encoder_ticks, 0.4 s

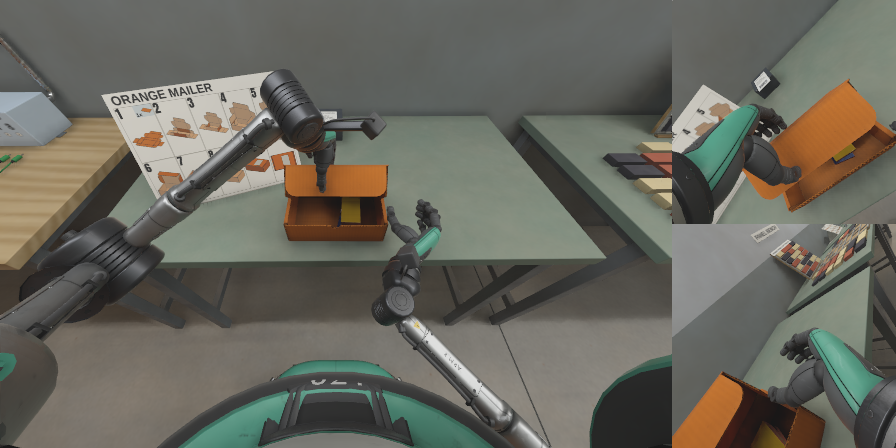R joints -9 23 -38 125 -75 -71 165, 440 -156 966, 98 19 -8, 19 -98 2, 55, tips 15 12 124, 21 81 126, 4 82 125, -13 82 121, -27 84 109. L joints 57 24 -51 113 29 -97 50, 497 23 1017, 4 -1 -100, -99 14 -4, 65, tips 15 -6 124, 21 -87 125, 4 -86 125, -13 -87 122, -27 -89 109. Torso joints 290. Base. Head 0 48. Camera 112 0 1338, 61 0 -79, 0 -100 0
1942,2304,1618,3469,1197,1241,3925,55,15,12,124,21,81,126,4,82,125,-13,82,121,-27,84,109,2696,2318,1464,3331,2374,942,2622,65,15,-6,124,21,-87,125,4,-86,125,-13,-87,122,-27,-89,109,290,0,0,2048,2048,2593

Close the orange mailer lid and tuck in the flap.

1880,2412,1707,3550,1270,1258,3949,55,15,12,124,21,82,126,4,82,125,-13,82,121,-27,84,109,2674,2324,1440,3354,2331,964,2641,64,14,-7,125,21,-87,125,4,-87,125,-13,-88,121,-27,-90,109,290,0,0,2048,2047,2593
